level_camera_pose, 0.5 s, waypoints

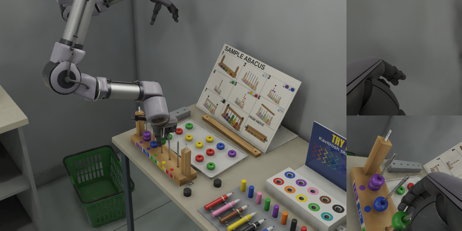R -48 982 1317, 0 100 0, 24 0 97, 29, tips 15 24 124, 22 68 126, 5 68 125, -12 43 55, -28 40 51. L -45 783 1966, 0 100 0, -93 0 -36, 96, tips 15 12 123, 26 -105 124, 5 -106 125, -16 -106 122, -40 -102 103. Base. Camera 1073, 0 55 83, 100 0 0
R488746579500600500524500597029t500500500i500500500m500500500r500500500l500500500 L489696741500600500407500464096t500500500i500500500m500500500r500500500l500500500 B500500500

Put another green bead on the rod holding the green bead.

R489733580500600500524500597043t500494500i501508500m500507500r500498507l501498506
